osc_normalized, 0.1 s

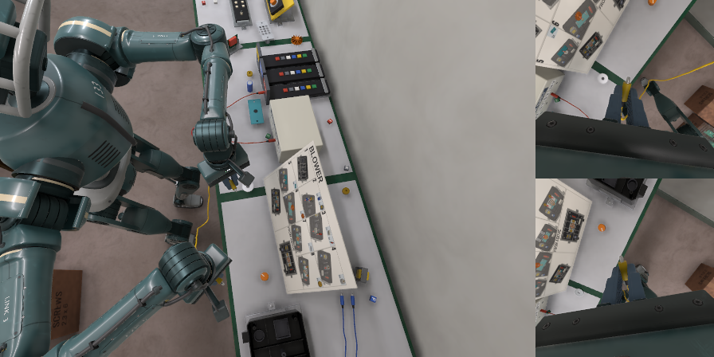R 425 -323 293, 11 -8 -99, -60 -80 0, 11. L 433 -86 293, 9 -11 -99, -80 -60 -1, 10. Base. Camera 526 -313 948, 1 35 -94, 100 7 3

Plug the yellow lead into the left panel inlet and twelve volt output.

[-0.027, 0.077, -0.004, 0.004, -0.007, 0.081, 0.99, -0.025, 0.144, 0.002, 0.001, 0.002, 0.099, 1.00, 0.000, 0.000, 0.000]
